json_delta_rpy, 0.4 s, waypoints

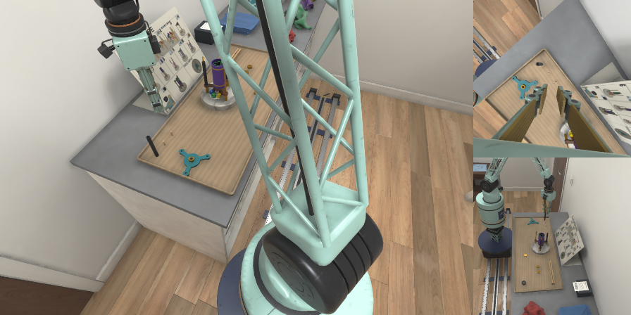R 667 22 204, 1 -2 -100, 96 -28 1, 28. Base. Camera 38 166 718, 46 -35 -82, -61 -79 0

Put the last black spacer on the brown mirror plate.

{"arm": {"position": {"x": -37.2, "y": 77.8, "z": -43.8}, "rotation": {"roll": 0.9, "pitch": 0.5, "yaw": 6.3}}, "base": {"forward": 0.1, "left": -0.1, "turn_left": 0.0}}
